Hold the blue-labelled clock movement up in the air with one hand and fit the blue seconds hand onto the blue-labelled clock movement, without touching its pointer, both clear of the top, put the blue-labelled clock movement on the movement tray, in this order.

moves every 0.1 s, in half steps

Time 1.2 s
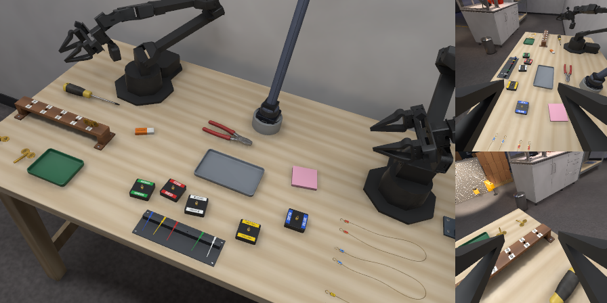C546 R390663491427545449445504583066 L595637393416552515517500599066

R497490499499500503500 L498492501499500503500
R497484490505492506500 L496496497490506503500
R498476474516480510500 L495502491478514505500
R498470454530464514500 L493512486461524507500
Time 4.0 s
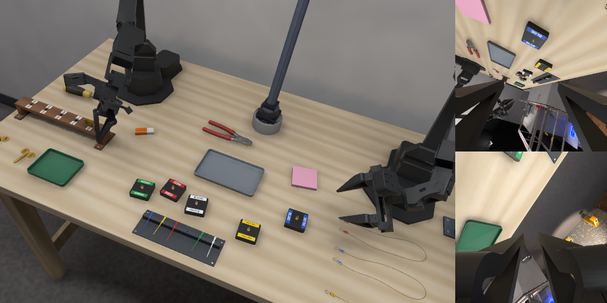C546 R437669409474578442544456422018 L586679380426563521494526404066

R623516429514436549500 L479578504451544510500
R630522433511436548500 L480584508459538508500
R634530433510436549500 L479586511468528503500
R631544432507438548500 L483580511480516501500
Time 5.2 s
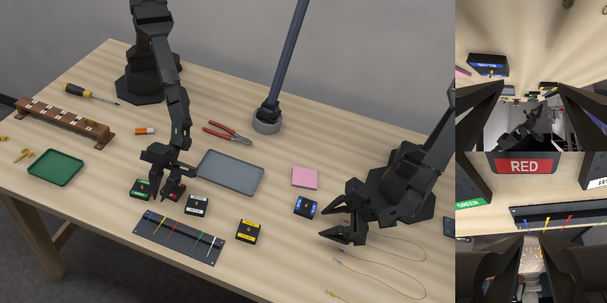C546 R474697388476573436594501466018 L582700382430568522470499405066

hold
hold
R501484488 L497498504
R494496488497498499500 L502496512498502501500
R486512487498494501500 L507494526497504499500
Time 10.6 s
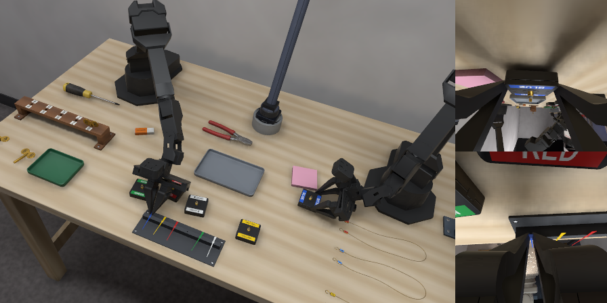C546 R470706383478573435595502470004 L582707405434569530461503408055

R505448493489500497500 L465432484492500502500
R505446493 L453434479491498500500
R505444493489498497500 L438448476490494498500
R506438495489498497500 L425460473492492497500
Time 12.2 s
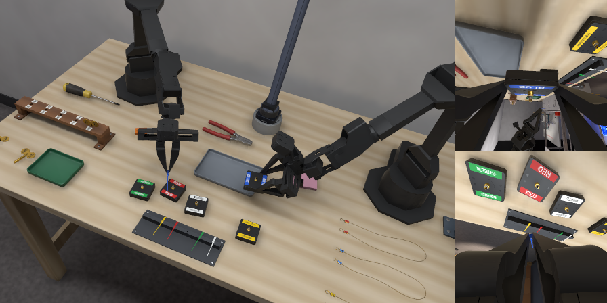C546 R481683402506585447598504517004 L538688404430570514480499402055

R542438555498460488500 L415460531
R544436554495460487500 L418462533498498510500
R545434551493460486500 L426464531
R546434550490460485500 L437466526497500508500
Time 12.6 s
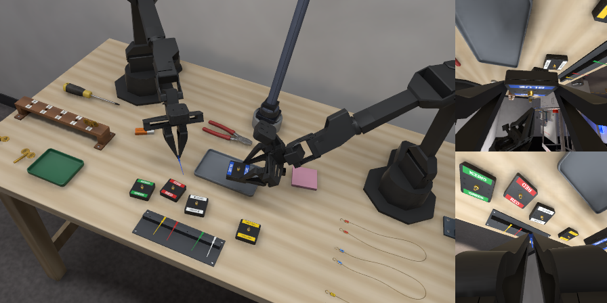C546 R487677411522585451592499540004 L527684409428568513482500402055

R546434550488460486500 L449470520
R549432547485460485500 L460472514497500506500
R556430543483460484500 L472476508
R568430535480462483500
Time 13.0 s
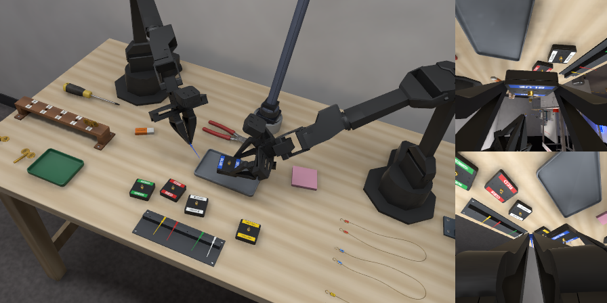C546 R495671418538581455579497561004 L521683412427568512482499402055

R583442520481470485500
R593456506485478488500
R584466493488486490500
R567478486491492496500
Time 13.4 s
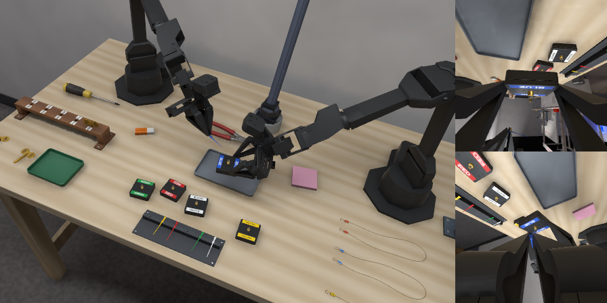C546 R507666421549575456569497572004 L521683412427568512482499402055

R537484485
hold
R508482489
hold
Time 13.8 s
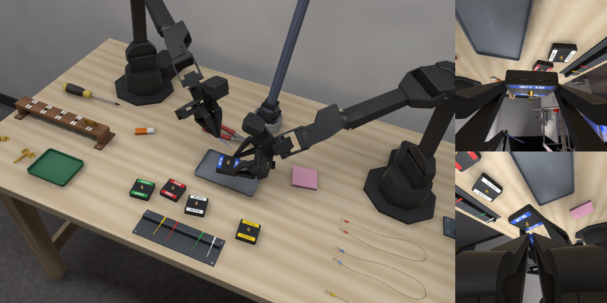C546 R512666420550575456568498573004 L521683412427568512482499402055

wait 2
R511486487
R518490479496498497500
R529496469495496498500
R536500461493494499500
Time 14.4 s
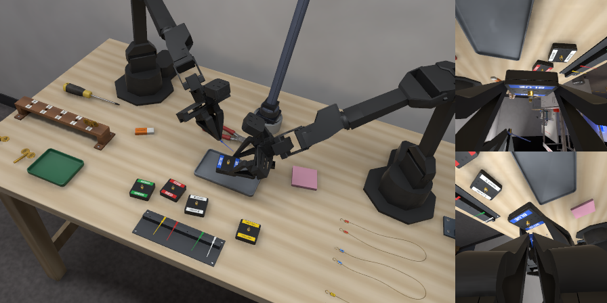C546 R513667418550575456568498574004 L521683412427568512482499402055

R536504461
R533504465492496497500
R526500471
R520496478
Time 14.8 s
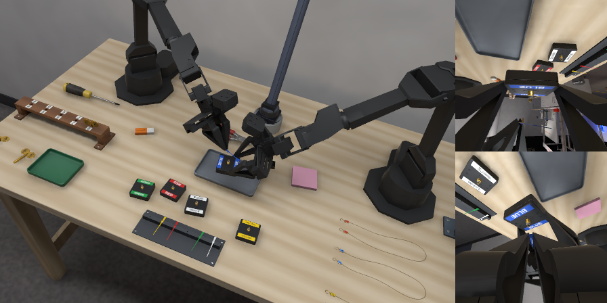C546 R518671413550575457566499575004 L521683412427568512482499402055

R514490484
hold
hold
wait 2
R504482491
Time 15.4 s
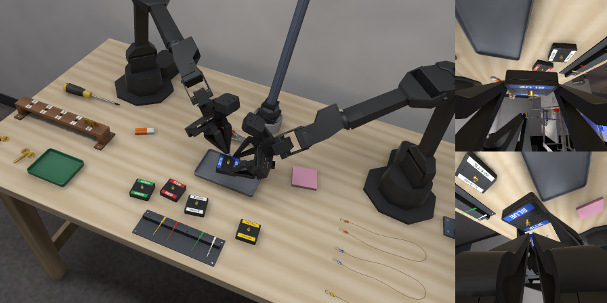C546 R519672412550575457566499575004 L521683412427568512482499402055

R503486487
R502488486496502497500
R501488484
hold
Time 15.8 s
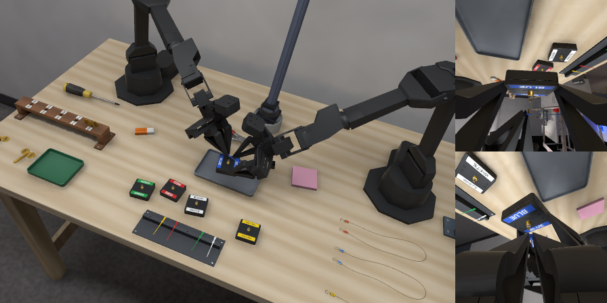C546 R519673411550575457566499575004 L521683412427568512482499402055

hold
hold
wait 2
R499488494497502499500
R496494497
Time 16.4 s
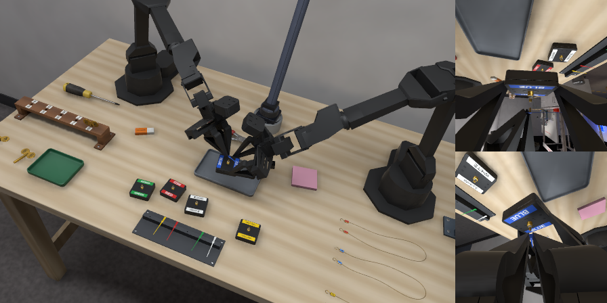C546 R519673411550575457566499575004 L521683412427568512482499402055

R496494497
R496496497499500498500
hold
hold
